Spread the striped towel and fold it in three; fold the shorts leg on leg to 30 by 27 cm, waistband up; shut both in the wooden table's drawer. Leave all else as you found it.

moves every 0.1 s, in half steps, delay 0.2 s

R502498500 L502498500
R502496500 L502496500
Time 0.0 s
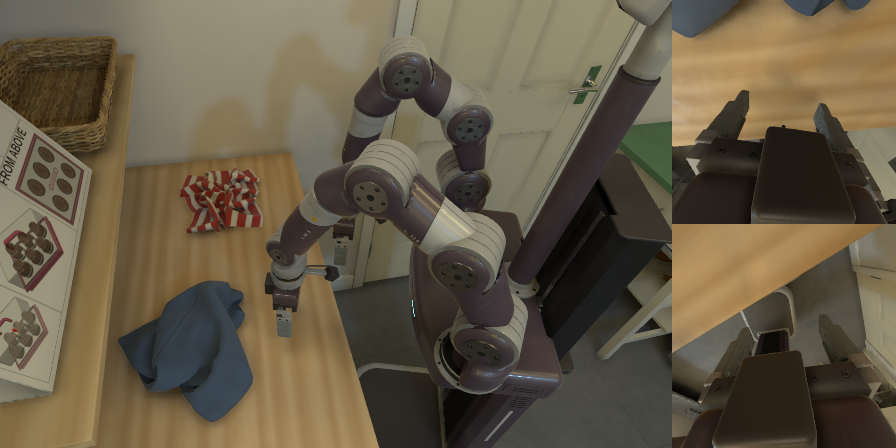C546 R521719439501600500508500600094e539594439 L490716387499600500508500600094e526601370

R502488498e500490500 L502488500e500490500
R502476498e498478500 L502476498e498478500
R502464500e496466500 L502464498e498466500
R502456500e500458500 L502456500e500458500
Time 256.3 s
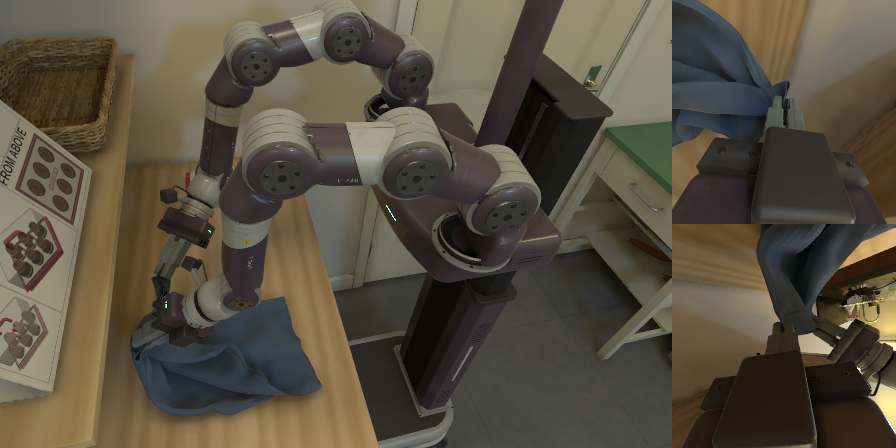C546 R428687386466548420592500461004e472593440 L426687352420559488444419481009e491586361

R532500510e516502506 L530498508e500498500 B515500500
R530498508e522502506 L530498508 B514500500
R528498508e526504508 L528498508e498500500 B513500500
R526498506e524504508 L526496506e500498504 B513500500
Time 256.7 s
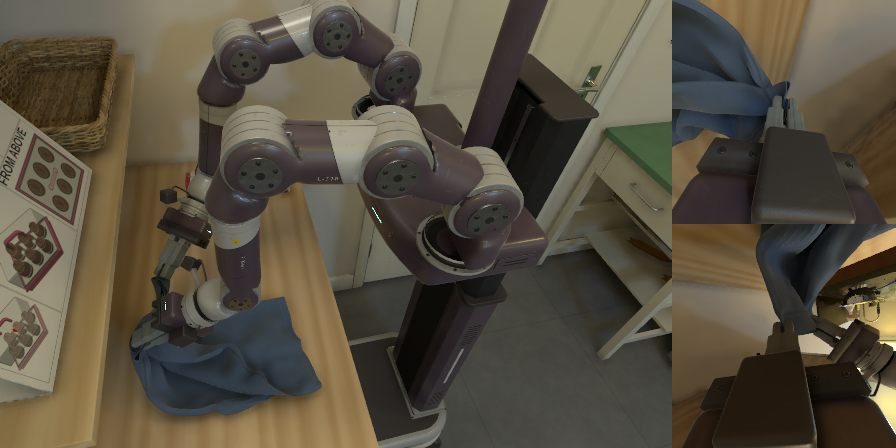C546 R428687386466548420592500461004e467592439 L426687352420559488444420481009e485585360

R524498506e522502506 L524498506e498500500 B512500500
R522500506e518504506 L520498506 B511500500
R520498506e516502506 L518498506e498500502 B509500500
R518498506e514502504 L520498504 B508500500
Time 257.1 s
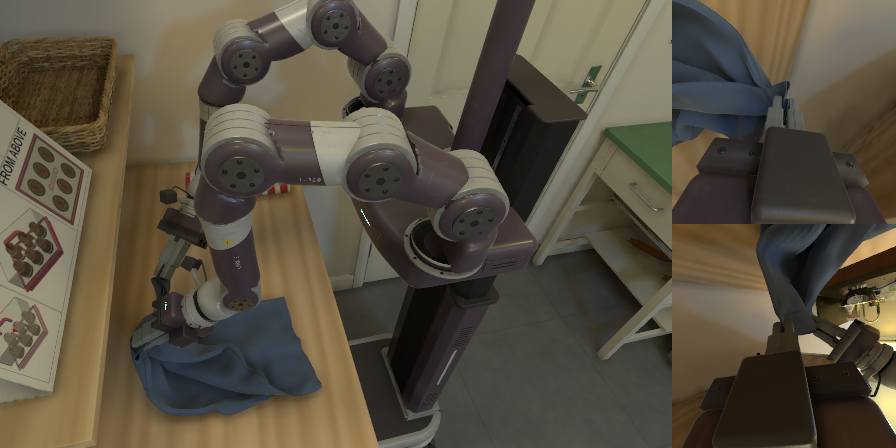C546 R428687386466548419592500461004e468592439 L426687352420559488444420481009e480584359

R516496504e510500504 L516496504 B507500500
R514498504e508500502 L514498504 B507500500
R510498504e508502502 L510498502e498502500 B505500500
R508500502e506504502 L508498502 B504500500
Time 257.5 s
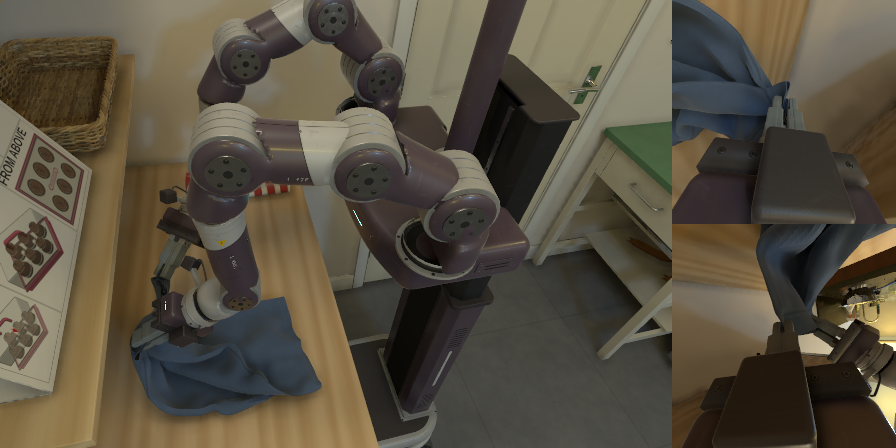C546 R428687386466548420592500461004e467592439 L426687352420559488444420481009e477584359

R506498502e502500502
R506498502e500500500 L506498502
Re500500500
hold
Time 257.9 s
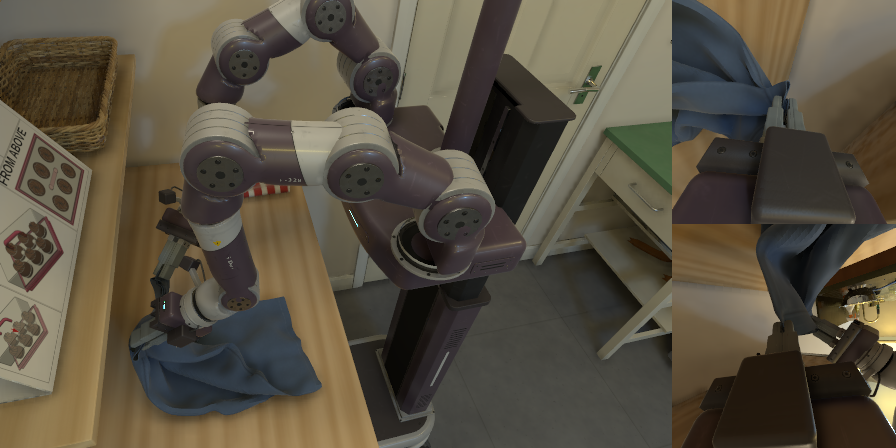C546 R428687386466549419592500461004e467592439 L426687352420559488444420481009e475584358

hold
hold
R502496500
hold
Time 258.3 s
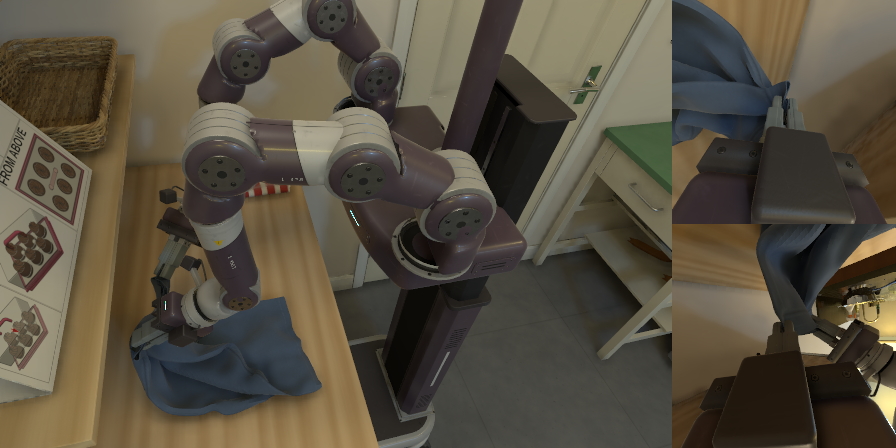C546 R428687386466549419592500461004e467592439 L426687352420559488444420481009e475584358

Re504502502 Le502500500
Re506504502 Le506500500
Re506504502 Le508498500
Re506502502 Le510500502
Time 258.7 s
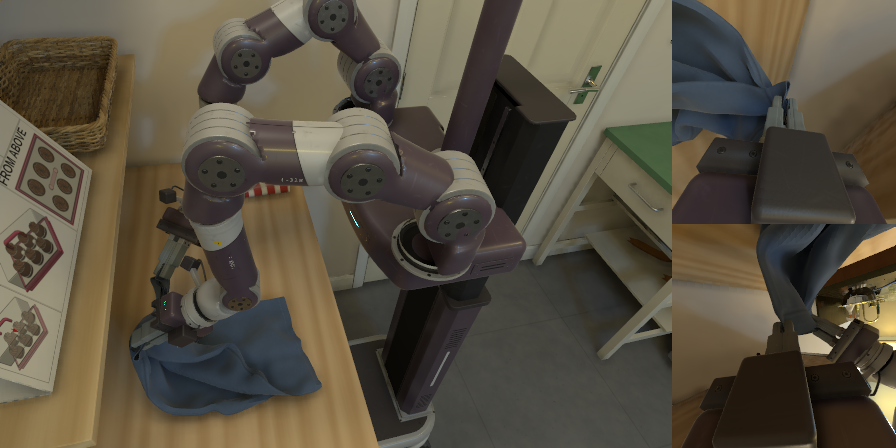C546 R428686386466549419592500461004e468592439 L426687352420559488444420481009e475584358

Re506504504 L502496500e510500502
Re506504504 Le510500502
Re506502504 Le508500502
R502496502e504502504 Le506500502
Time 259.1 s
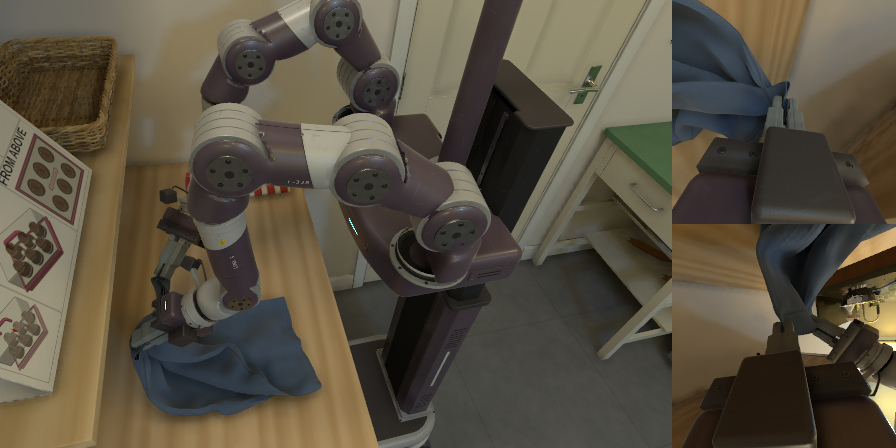C546 R428686386466549420592500461004e469592440 L426687352420559488444420481009e477584359

Re502502502 Le504500502
R502498500e502502502 Le504500500
Re502504502 Le504502500
Re502504502 Le504500500
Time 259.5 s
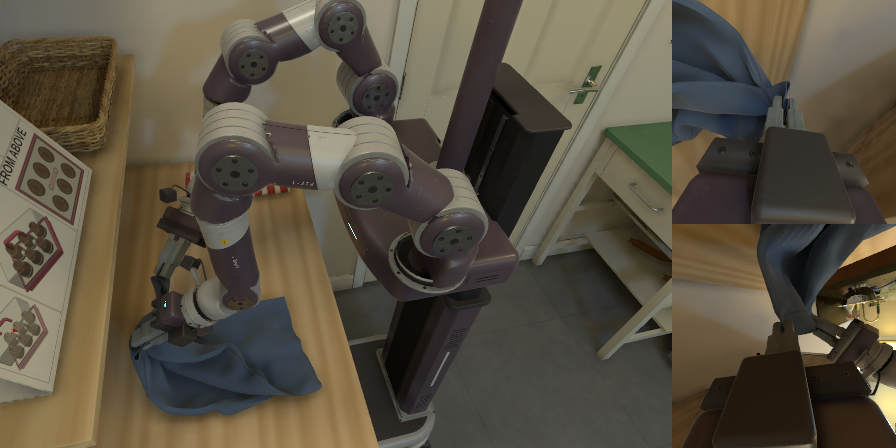C546 R428686386466549419592500461004e470593440 L426687352420559488444420481009e478584359

Re500502502 Le504500502
hold
hold
Re500502502 Le500500500
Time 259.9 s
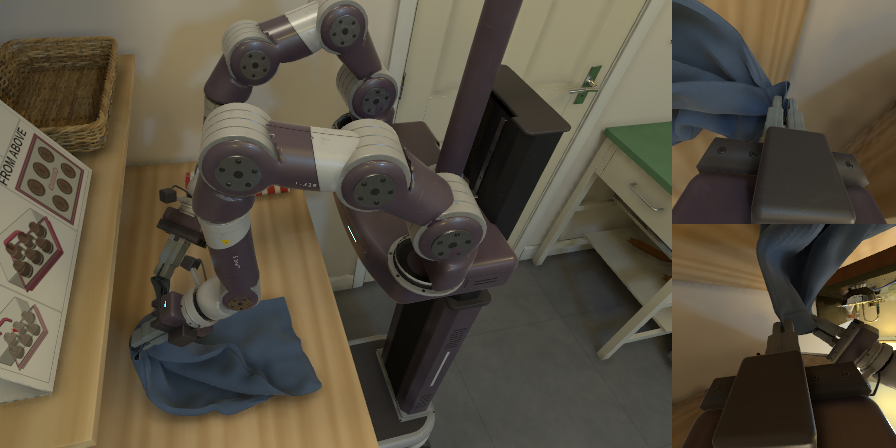C546 R428686386466549419592500461004e471593440 L426687352420559488444420481009e479584359

hold
hold
Re500502500 Le500500500
hold
hold
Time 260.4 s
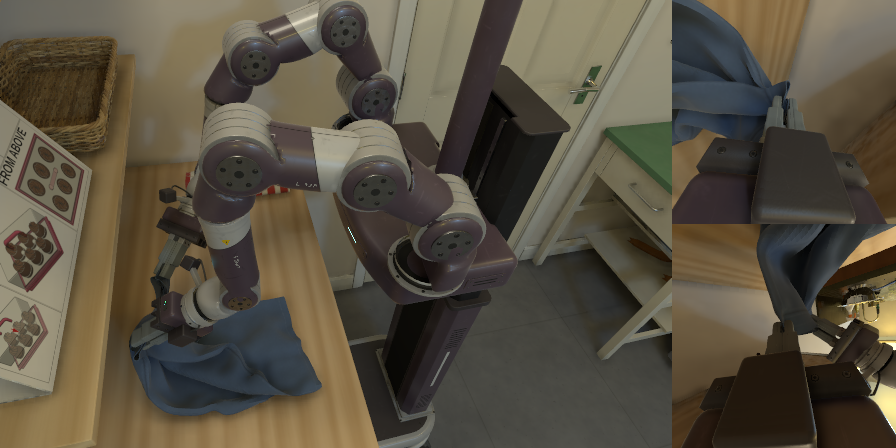C546 R428686386466549419592500461004e471593441 L426687352420559488444420481009e480584359

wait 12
R498504500 L498504500
R494510498 L494510498
R490518498 L490518496500498502500
R484526496498502500500 L486524494498498502500
R478530494 L480526494
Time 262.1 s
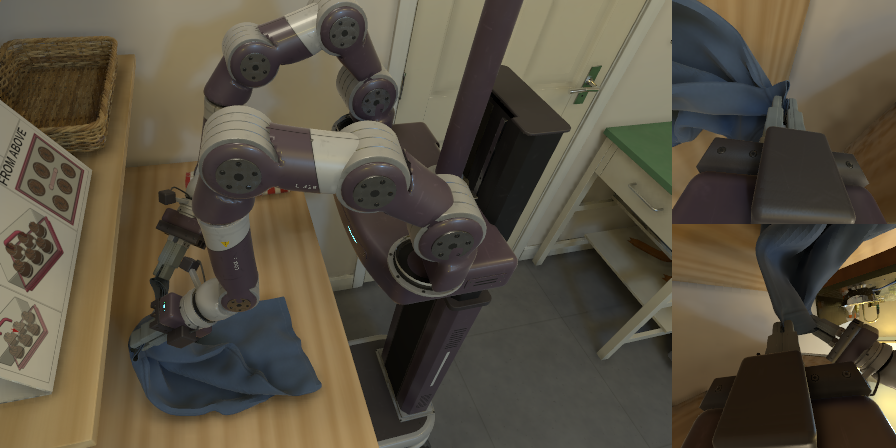C546 R428687385466549419592500461004e471594440 L425688351420559488444419481009e479585359

R474530494498502502500 L476528494498500504500
R472528494 L474526492500498504500
R470524494 L472522490500498504500
R470520492500504502500 L470516490498498504500
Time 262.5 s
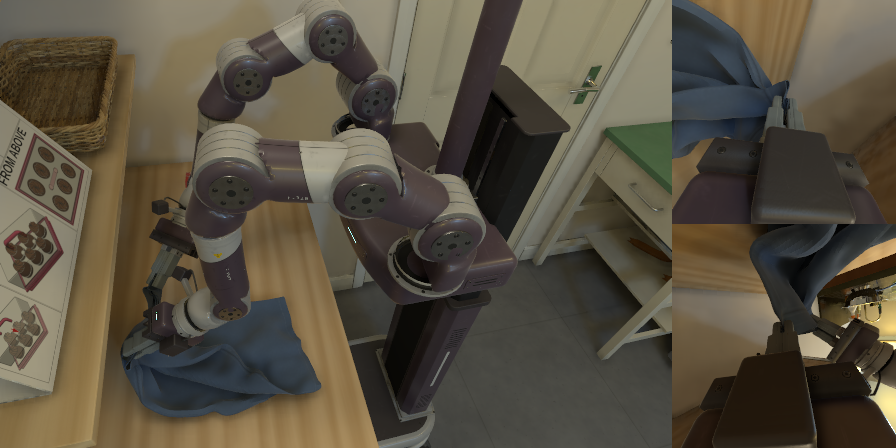C546 R423694384466547419592500461004e467602440 L420694350419557487445418482009e476592358

R468516492 L468514490496496504500
R466514492498502500500 L466512488496496504500
R462514492498502500500 L464512488496496504500
R460512490 L462510488498496504500
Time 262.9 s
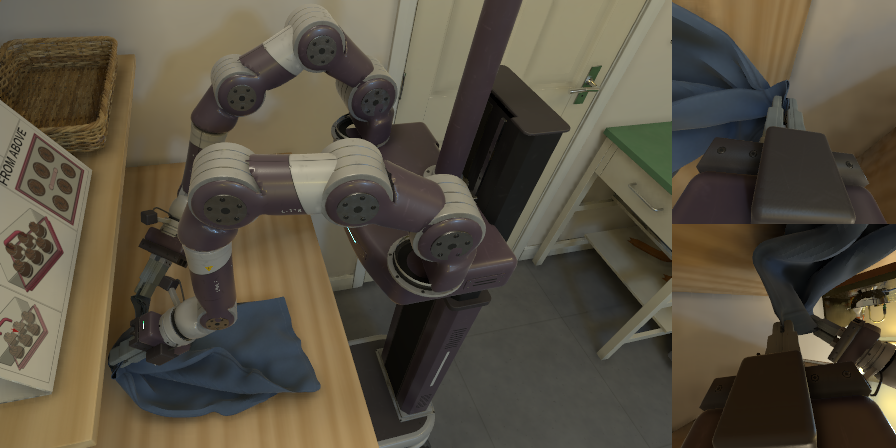C546 R416699382464547419592500460004e464609439 L413698348418555484448417481009e474599358

R460510490 L462506488498498504500
R462506492500502502500 L464502488496498504500
R466502492 L466500490496498504500
R474500494500504500500 L476500494498498504500
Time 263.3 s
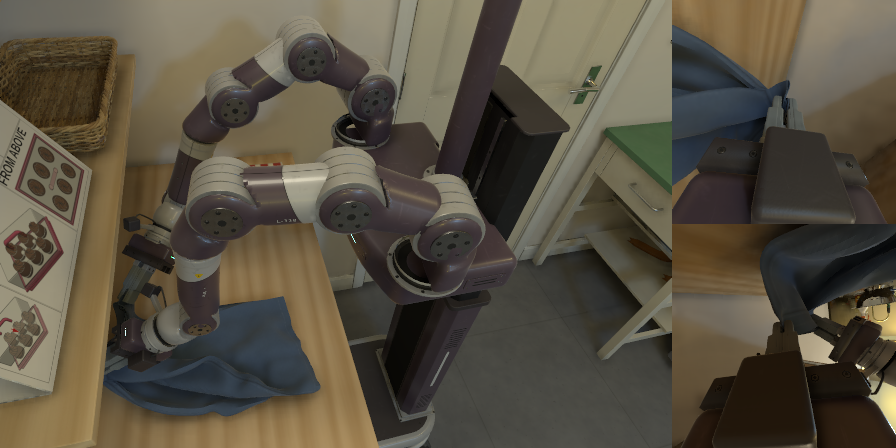C546 R407702380464546419591500459004e461615438 L405701345417553481450415482009e473604358

R482498496 L484498496
R492498500 L492496498
hold
hold
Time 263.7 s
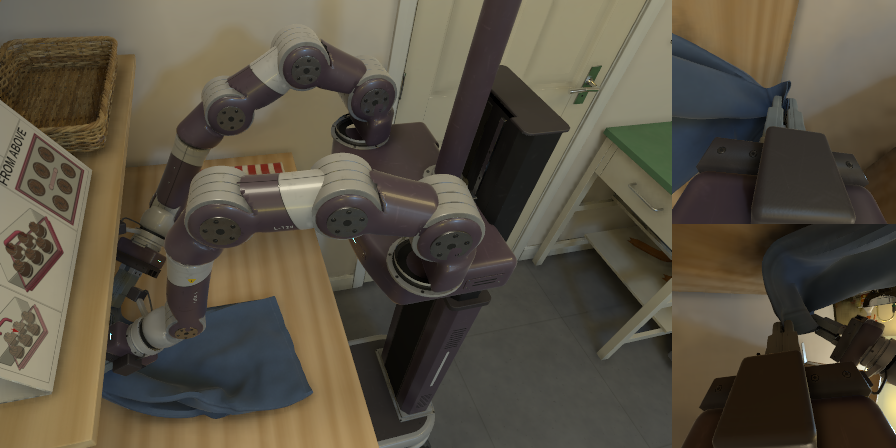C546 R401703378463546419591500458004e459618437 L399702344416551479452414483009e472608358

hold
hold
R502498500
L502496498
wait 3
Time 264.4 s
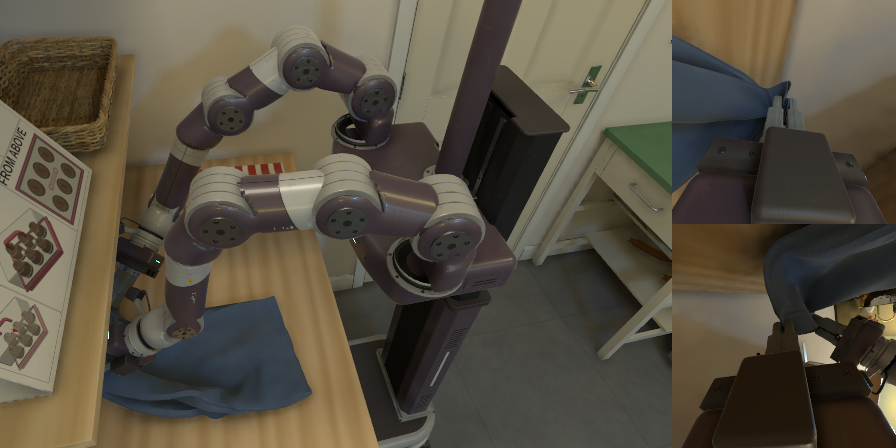C546 R401703378463546419591500458004e459618437 L398702344416551479452414483009e472608358

R502502502 L500502500
R502514502e498520500 L500514500e500520502
R502530502e500536500 L502530500e500536502
R502544500e500550500 L504544500e498548500
R500546500e498552500 L502546500e498550500
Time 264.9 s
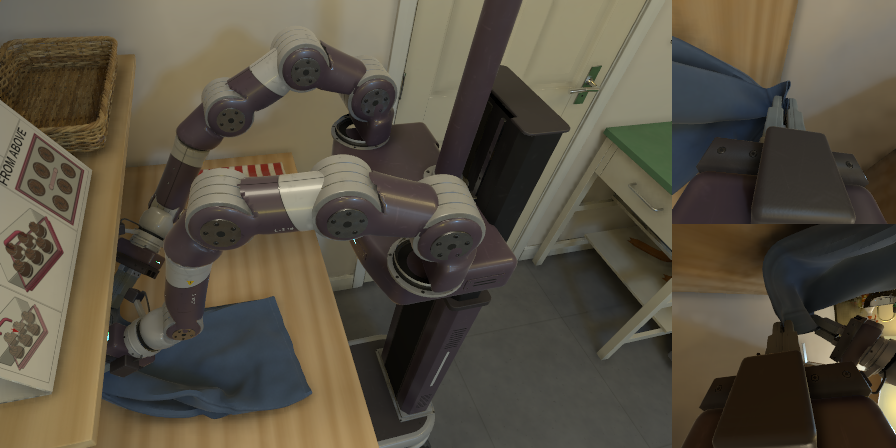C546 R401704378463546419591500458004e459620437 L398703343416551479452414483009e472609358

R502546502e498550500 L502544500e498550500
R502532502e498538500 L502534500e500540502
R502514502e498520500 L504516500e502522502
Le498508502
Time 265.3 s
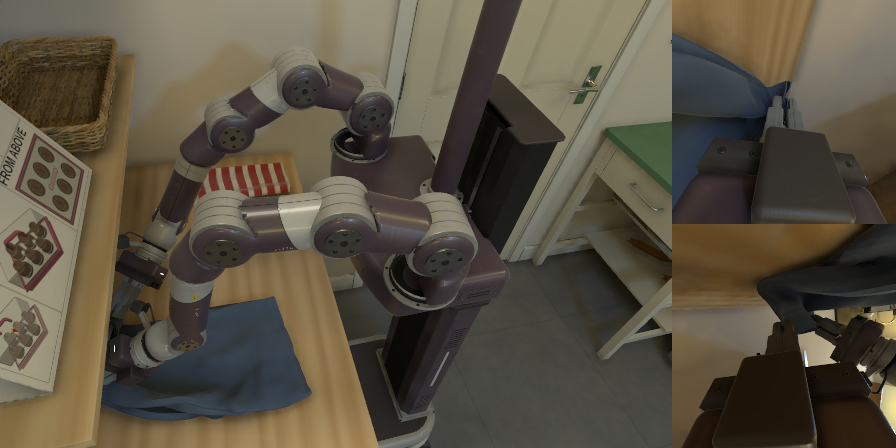C546 R401714378463546419591500458004e459630437 L398713343416551479452414483009e472619358

hold
R502500500
hold
hold
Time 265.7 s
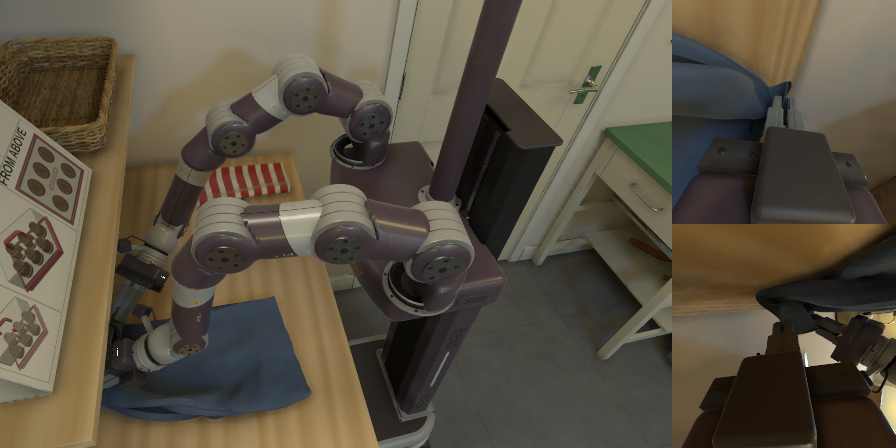C546 R401716378463546419591500458004e459632437 L398715343416551479452414483009e472621358

R498498500 L496498498500498502500
R492498498498500502500 L490498496
R482498494 L484498494498498500500
R476500492 L478498492498498500500
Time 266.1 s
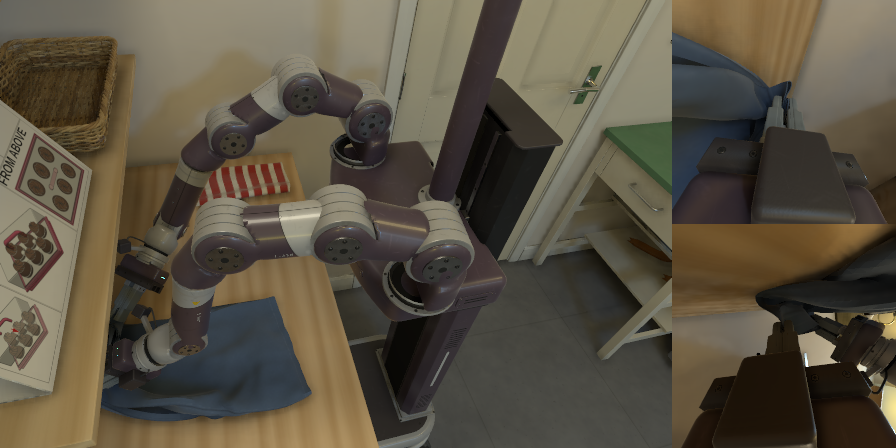C546 R400717378463546419591500458004e459632437 L398715343416550479453414483009e472622358

R470500490500504500500 L472498488498496502500
R468502488498504502500 L468500486498494502500
R466502486 L466500486498494500500
R466502486498502502500 L466500486496496500500
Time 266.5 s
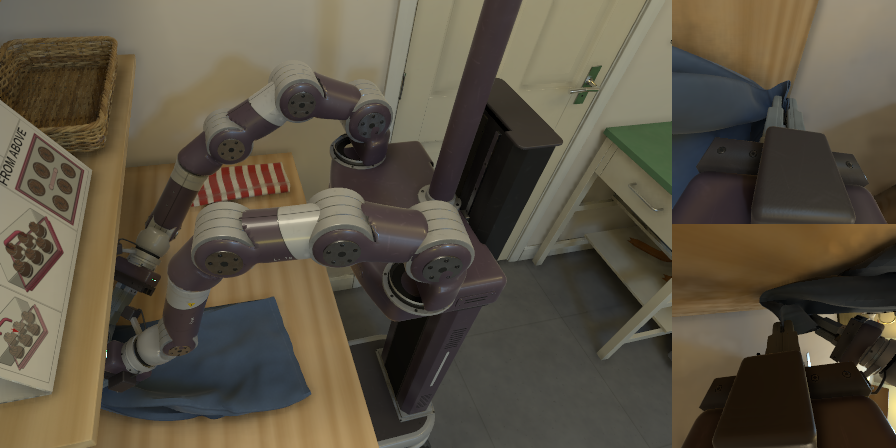C546 R395717376462545419591500458004e457636437 L393716341417550476453413483009e471624358

R466500486498504502500 L468500484496498502500
R468502486498506502500 L468500484498498504500
R470502488498506502500 L472500486
R476502488 L476500488498498502500
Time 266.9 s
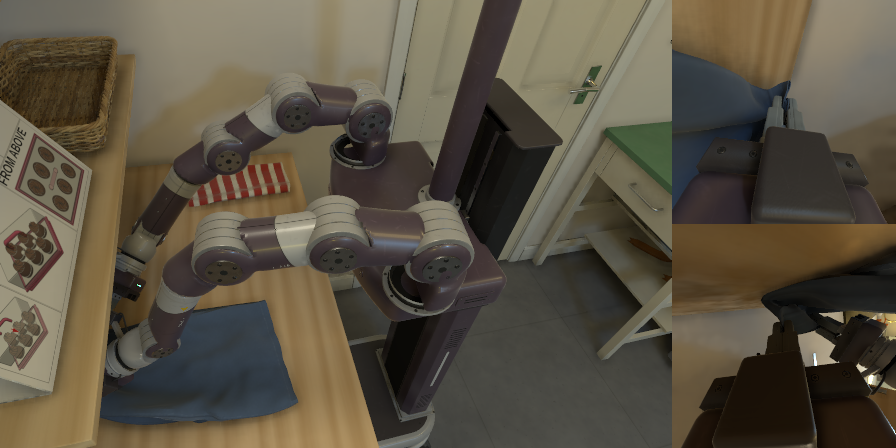C546 R387718373461543419590500457004e456643436 L385716338417549473454413483009e471629358

R484500492498504500500 L482500490
R488498494 L488498494
hold
L500498498
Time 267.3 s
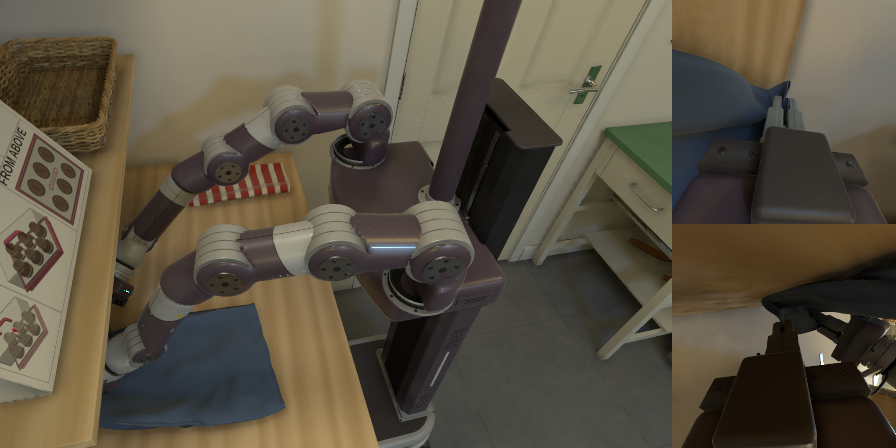C546 R382719371459542419589500454004e455649435 L379717336417548471455412484009e471635357

L502498500500500502500
hold
hold
R508494502 L506492500
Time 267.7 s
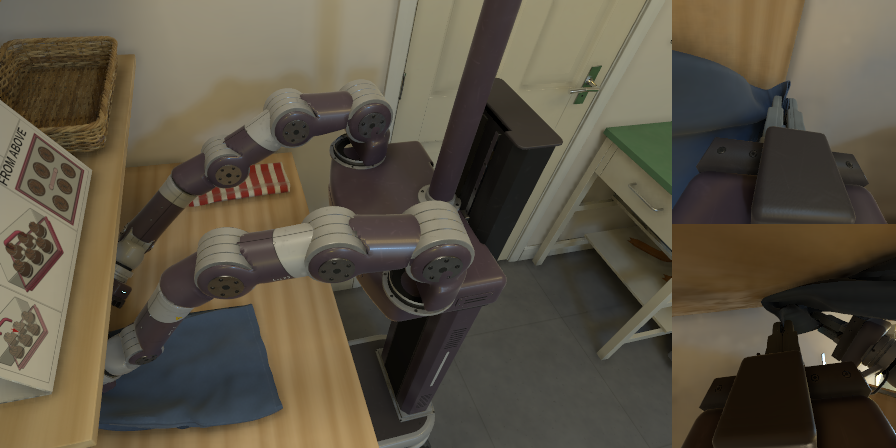C546 R381719370458542419589500454004e455650435 L379717335417548471455412484009e471636357

R514488504 L514486502
R522478506502500500500 L522478504500500500500
R530472506 L528472506500500498500
R536468508502498500500 L534466508
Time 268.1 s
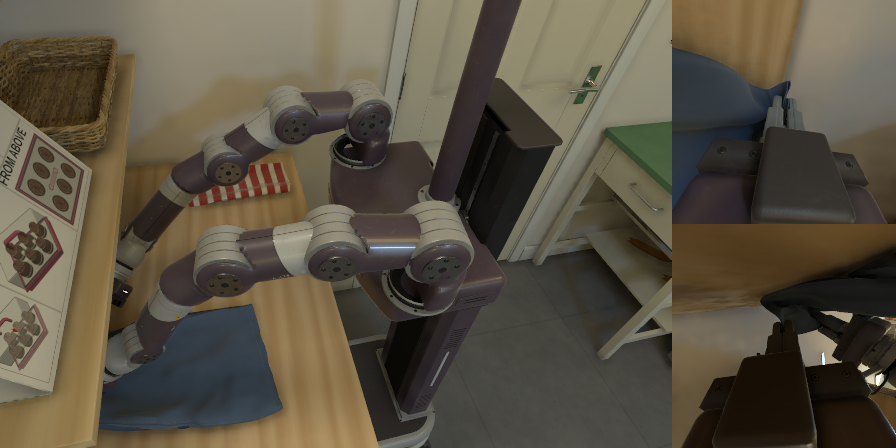C546 R382718371458541419589500454004e455647435 L380716335417548471455412484009e471634357

R540468508502496498500 L538468508502500498500
R542468510 L540468510502500498500
R542470510502498498500 L542470510
R542472510502496498500 L544472510500500498500
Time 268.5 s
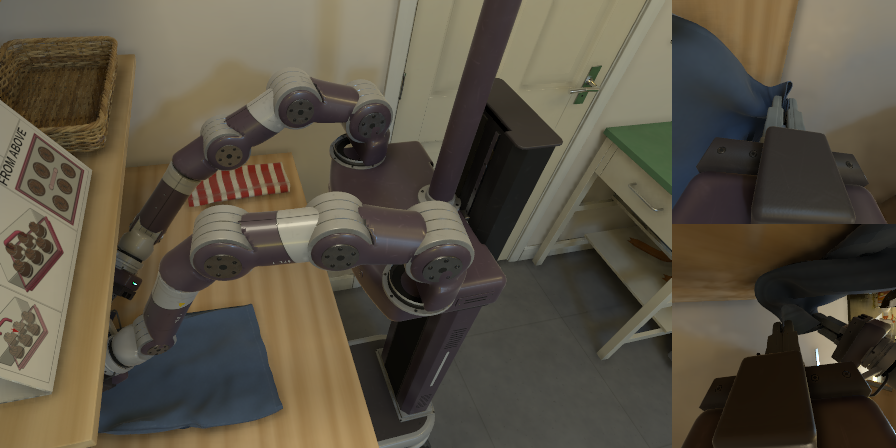C546 R388712372459543420589501454004e457636435 L386710337418549471454413483009e471623358

R544474510502496498500 L544474510500500496500
R546476512502496500500 L546478512
R550478512502494500500 L546480514502498496500
R550480514502494498500 L548482514502498496500
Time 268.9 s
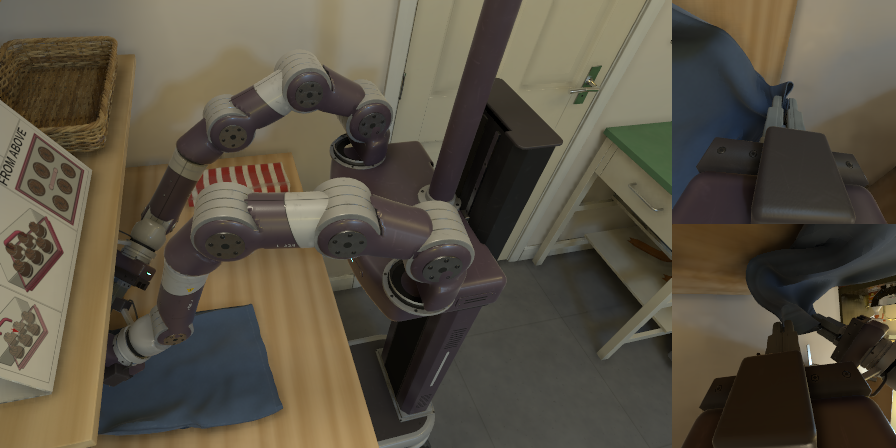C546 R397706374461544419590500456004e460625435 L395705339418550472453414483009e473613358

R550482514502494498500 L550482514500500496500
R550482514504494498500 L552484514500500496500
R548482514 L550482514502498496500
R546482512504492500500 L546482512502498496500
